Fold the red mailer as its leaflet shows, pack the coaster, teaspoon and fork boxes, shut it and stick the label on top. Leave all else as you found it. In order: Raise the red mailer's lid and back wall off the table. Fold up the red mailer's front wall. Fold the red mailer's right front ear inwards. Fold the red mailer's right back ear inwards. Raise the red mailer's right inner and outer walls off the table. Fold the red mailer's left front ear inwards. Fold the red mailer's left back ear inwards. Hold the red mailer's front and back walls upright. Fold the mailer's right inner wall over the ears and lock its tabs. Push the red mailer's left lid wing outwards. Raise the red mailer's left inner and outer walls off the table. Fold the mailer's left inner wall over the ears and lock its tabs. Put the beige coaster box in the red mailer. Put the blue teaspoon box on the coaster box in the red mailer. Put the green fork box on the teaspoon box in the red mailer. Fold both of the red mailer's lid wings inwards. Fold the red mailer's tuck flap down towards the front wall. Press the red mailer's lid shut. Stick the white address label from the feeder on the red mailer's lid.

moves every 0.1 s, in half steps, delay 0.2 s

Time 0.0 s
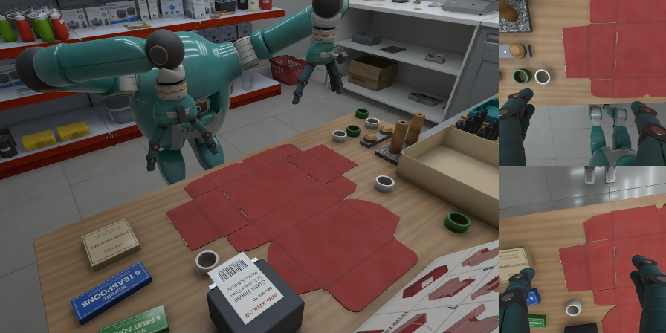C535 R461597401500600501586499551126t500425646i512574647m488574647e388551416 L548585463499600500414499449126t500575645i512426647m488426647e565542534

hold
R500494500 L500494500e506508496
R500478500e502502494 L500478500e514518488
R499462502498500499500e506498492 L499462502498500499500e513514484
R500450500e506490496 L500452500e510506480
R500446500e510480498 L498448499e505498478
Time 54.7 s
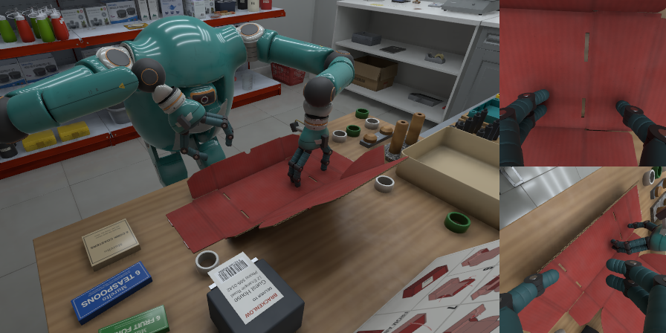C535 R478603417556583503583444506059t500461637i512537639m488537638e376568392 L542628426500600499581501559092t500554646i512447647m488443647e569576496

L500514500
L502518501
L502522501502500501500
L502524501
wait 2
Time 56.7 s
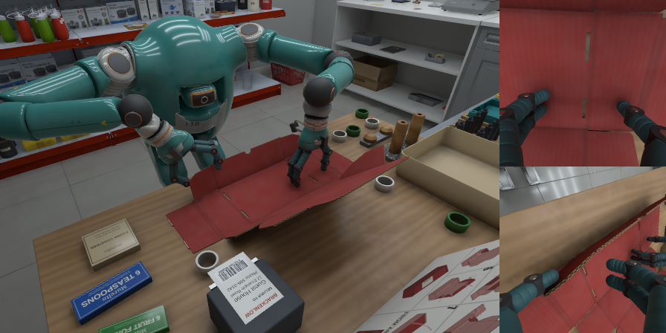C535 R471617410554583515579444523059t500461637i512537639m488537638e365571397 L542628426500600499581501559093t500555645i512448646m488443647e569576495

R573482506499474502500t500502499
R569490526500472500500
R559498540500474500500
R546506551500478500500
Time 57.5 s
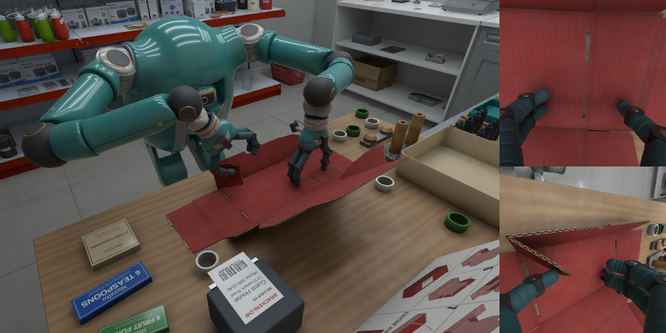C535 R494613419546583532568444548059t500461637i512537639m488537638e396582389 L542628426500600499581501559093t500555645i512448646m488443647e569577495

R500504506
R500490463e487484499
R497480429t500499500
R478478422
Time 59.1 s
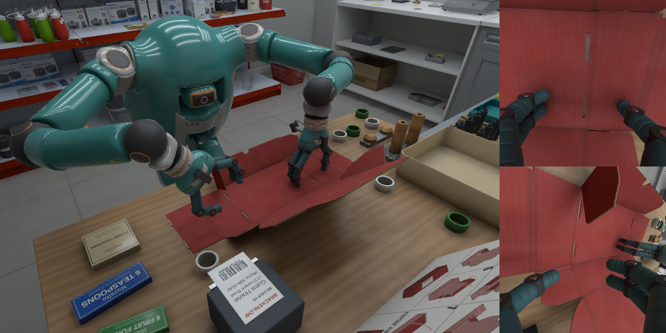C535 R487612381553578534550439562058t500462637i512537639m488537638e389581390 L542628426500600499581501559093t500555645i512448646m488443647e569576495

R539542449494494493500
R548544498
R546536541498500499500
R519506549503500503500
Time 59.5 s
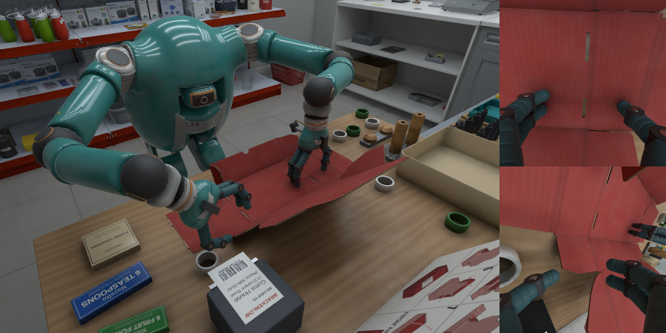C535 R493617366556575535540439569058t500462637i512537639m488537638e401584389 L542628426500600499581501559093t500555645i512448646m488443647e569576495

R491474537510502508500
R488456538512506512500e485472494
R502456546511510515500
R523462553509514519500
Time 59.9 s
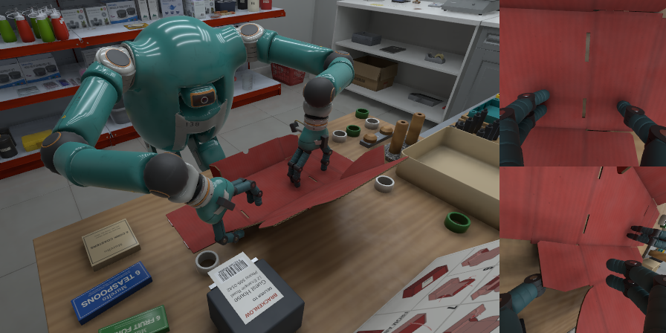C535 R497619374554576536541438567059t500461637i512537639m488537638e401586390 L542628426500600499581501559093t500555645i512448646m488443647e569576495

R542470556506516522500t500501500
R555484551507516520500
R562498539506516516500
R565512527503514508500t500502500
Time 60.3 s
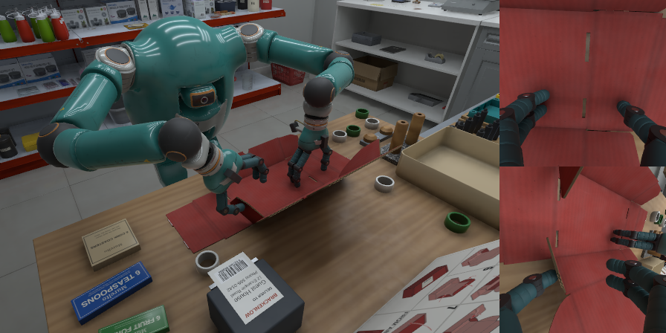C535 R500610386547580536556441558060t500460637i512537639m488537638e405580388 L542628426500600499581501559093t500555645i512448646m488443647e569576495

R566522514501512503500
R563534500500508500500
R556538491
R534528490
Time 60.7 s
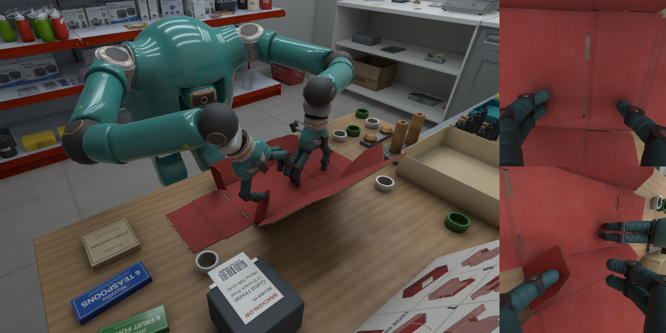C535 R514612392545583534566444550059t500461637i512537639m488537638e417580389 L542628426500600499581501559093t500555645i512448646m488443647e569576495

R506508496e500496500
R469480502
R440462503
R428466490t500500499
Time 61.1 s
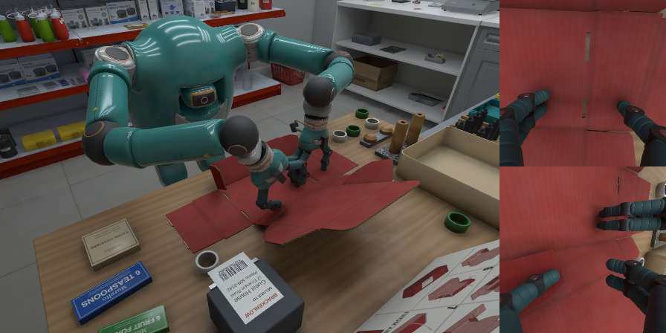C535 R521617392545583533567444549058t500462637i512537639m488537638e424581391 L542628426500600499581501559093t500555645i512448646m488443647e569576495

R432476472502500501500t500499500
R448486453
R465492444
R484496461
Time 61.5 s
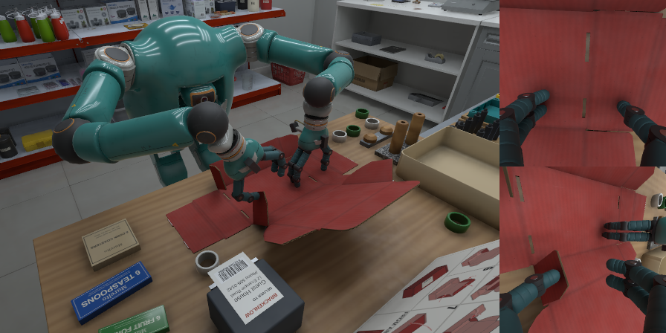C535 R507609389546583532567444549058t500462637i512537639m488537638e410579388 L542628426500600499581501559093t500555645i512448646m488443647e569576495

hold
hold
R503502499
hold
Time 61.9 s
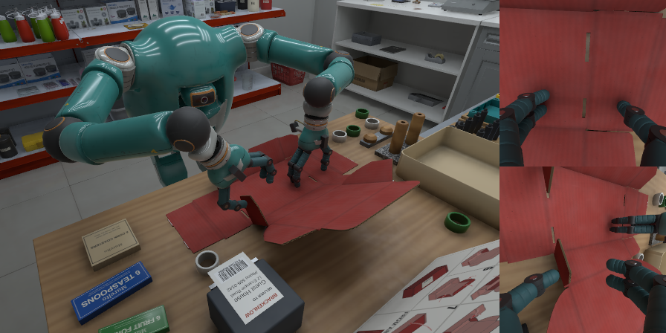C535 R502608382546583533566444549059t500461637i512537639m488537638e408578388 L542628426500600499581501559093t500555645i512448646m488443647e569576495

hold
R502502496
hold
R503502497
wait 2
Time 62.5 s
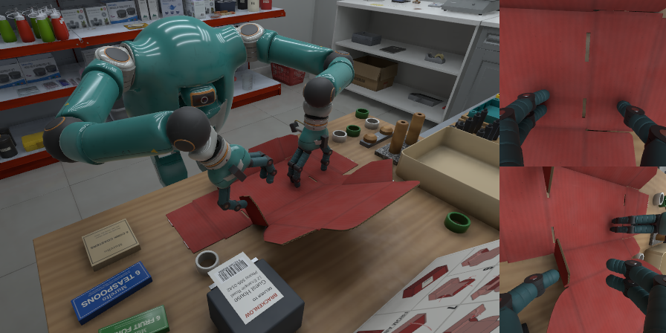C535 R502608382545583533567444549059t500461637i512537639m488537638e408578388 L542628426500600499581501559093t500555645i512448646m488443647e569576495

hold
R479476489500502500500t500498503i500503503m500503503
R450456479500506500500i500502502
R420474480500524500500e406478502
R399506488502544501500t500501499i500499499m500498499e362484514
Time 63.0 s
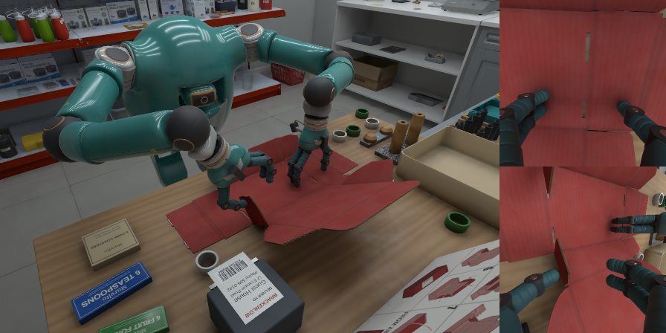C535 R500606381546583533567444549060t500461638i512538639m488538639e406577388 L542628426500600499581501559093t500555645i512448646m488443647e569576495

R389526495503554499500m500498498e344480531
R392540500503554499500t500502498m500499499
R406554498502548501500t500503499i500498500m500499501
R422568494502538501500t500500499i500499499m500499499
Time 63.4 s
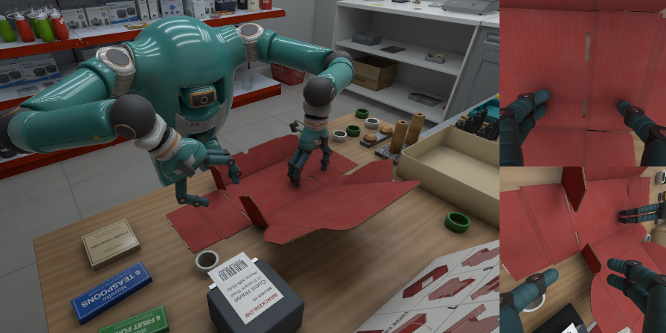C535 R480605378553583518578444528061t500460639i512539640m488539640e380572391 L542628426500600499581501559093t500555645i512448646m488443647e569577495

R452566491502520501500t500501501i500498500m500498499
R478554491500506500500t500504500i500496499m500496498
R493542491t500499499i500500499m500501499
R496530494m500501499
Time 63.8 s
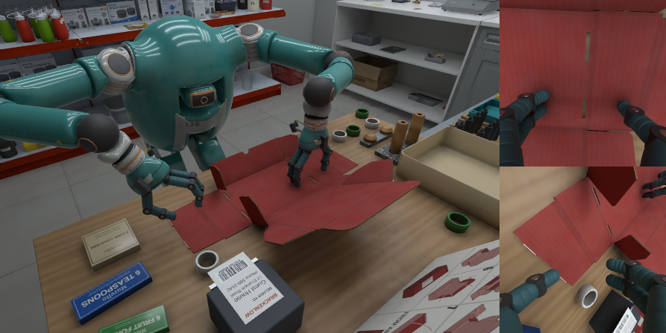C535 R463617377556583503583444505058t500462638i512537639m488537639e360566400 L542628426500600499581501559093t500555645i512448646m488443647e569577495

R499518497
Rt500499500
hold
hold
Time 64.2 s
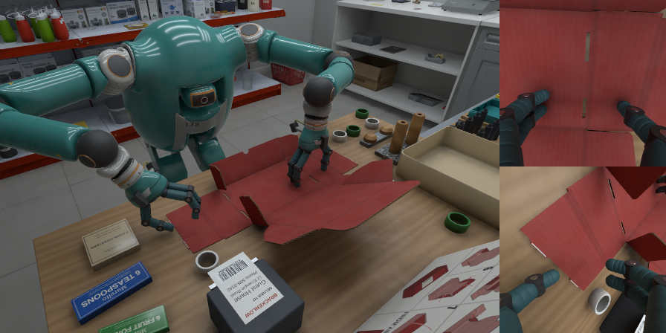C535 R461624376556583503582444505058t500461637i512537638m488537638e359568401 L542628426500600499581501559093t500555645i512448646m488443647e569576495

R502504496
R502508496
R501512498
R503512499
R503514499
